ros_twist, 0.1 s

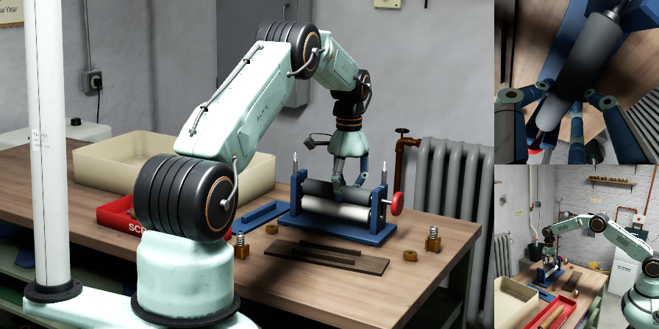R 651 -59 93, 0 -1 -100, 99 -12 0, 22, tips 0 -45 146, 4 4 145, -5 4 146. Base. Camera -835 -469 638, 87 39 -30, 41 -91 0

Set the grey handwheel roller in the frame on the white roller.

twist: {linear: {x: 0.006, y: -0.001, z: -0.005}, angular: {x: 0.00, y: 0.00, z: 0.00}}
gripper: {position: 0.039}
thumb: {thumb_x: 0.000, thumb_y: -0.047, thumb_z: 0.033}
index: {index_x: 0.020, index_y: 0.013, index_z: 0.081}
middle: {middle_x: -0.034, middle_y: 0.016, middle_z: 0.076}
cmd_vel: {linear: {x: 0.000, y: 0.000}, angular: {z: 0.00}}
